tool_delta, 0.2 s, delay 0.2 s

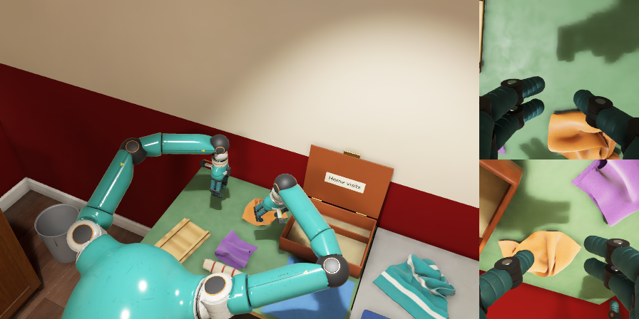R 109 1175 1020, -16 94 29, -96 -9 -25, 45, tips 0 -31 145, 12 30 146, -12 31 147. L -68 1215 1184, 0 100 0, 43 0 90, 26, tips 0 22 146, 12 -21 147, -12 -21 147. Base. Camera 1336, 0 66 75, 100 0 0

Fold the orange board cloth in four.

R526484484496485473501t500500500i500500500m500500500 L425513520500499500501t500500500i500500500m500500500 B500500500
